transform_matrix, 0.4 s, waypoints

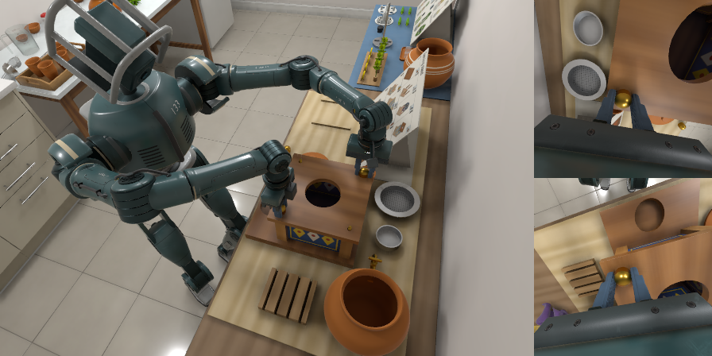R 468 71 190, 1 0 -100, -28 96 0, 27. L 583 314 189, 0 0 -100, -95 -32 0, 26. Base. Camera 823 -297 955, -46 43 -78, 76 64 -9
right matrix: -0.959 -0.285 0.009 0.468 -0.285 0.959 0.001 0.071 -0.009 -0.002 -1.000 0.190; gripper: 0.027
left matrix: 0.318 -0.948 -0.003 0.583 -0.948 -0.318 -0.001 0.314 0.000 0.003 -1.000 0.189; gripper: 0.026
base: 0.000 0.000 0.000

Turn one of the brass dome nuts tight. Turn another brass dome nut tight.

right matrix: -0.777 0.629 0.007 0.468 0.629 0.777 0.001 0.071 -0.005 0.005 -1.000 0.190; gripper: 0.000
left matrix: -0.606 -0.796 0.003 0.583 -0.796 0.606 -0.001 0.314 -0.001 -0.003 -1.000 0.189; gripper: 0.000
